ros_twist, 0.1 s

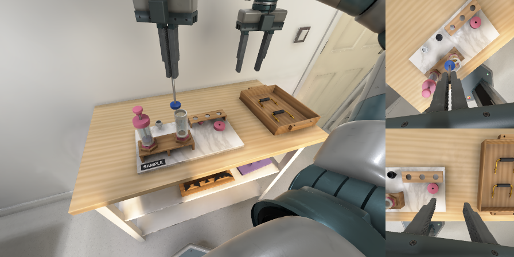R 485 -497 1164, 0 0 -100, -38 -92 0, 61. L 505 -209 1206, 0 0 -100, -74 -67 0, 6. Base. Camera 123 -47 1392, 61 -37 -70, -52 -86 0

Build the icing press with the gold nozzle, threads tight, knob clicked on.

right_twist: {linear: {x: 0.003, y: 0.000, z: -0.001}, angular: {x: 0.00, y: 0.00, z: 0.00}}
right_gripper: {position: 0.061}
left_twist: {linear: {x: -0.021, y: -0.009, z: -0.032}, angular: {x: -0.01, y: -0.01, z: 0.11}}
left_gripper: {position: 0.000}
cmd_vel: {linear: {x: 0.000, y: 0.000}, angular: {z: 0.00}}
